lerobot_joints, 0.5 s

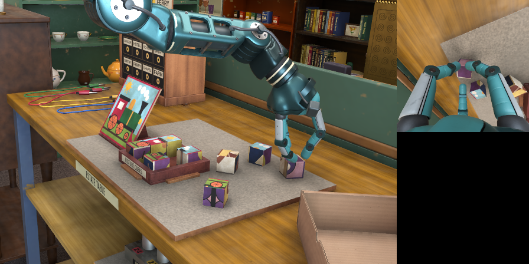R joints -15 34 49 -42 -48 -113, 645 87 71, 21 0 -98, -84 50 -18, 39, tips 0 -14 153, 13 7 153, -47 27 152. Torso joints 772. Base. Camera 241 -718 406, 23 92 -33, 97 -22 4
{"j1.pos": -15.1, "j2.pos": 33.8, "j3.pos": 48.5, "j4.pos": -42.2, "j5.pos": -47.7, "j6.pos": -113.0, "grip.pos": 26, "thumb_x.pos": 0.0, "thumb_y.pos": -14.2, "thumb_z.pos": 152.6, "index_x.pos": 12.7, "index_y.pos": 7.3, "index_z.pos": 153.0, "middle_x.pos": -46.8, "middle_y.pos": 27.0, "middle_z.pos": 152.2, "t1.pos": 771.9, "forward.pos": 0.0, "left.pos": 0.0, "turn_left.pos": 0.0}

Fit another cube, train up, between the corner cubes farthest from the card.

{"j1.pos": -15.2, "j2.pos": 35.5, "j3.pos": 40.9, "j4.pos": -46.3, "j5.pos": -43.6, "j6.pos": -107.2, "grip.pos": 26, "thumb_x.pos": 0.0, "thumb_y.pos": -14.1, "thumb_z.pos": 152.6, "index_x.pos": 12.3, "index_y.pos": 7.7, "index_z.pos": 152.9, "middle_x.pos": -46.6, "middle_y.pos": 27.5, "middle_z.pos": 152.1, "t1.pos": 771.9, "forward.pos": 0.0, "left.pos": 0.0, "turn_left.pos": 0.0}
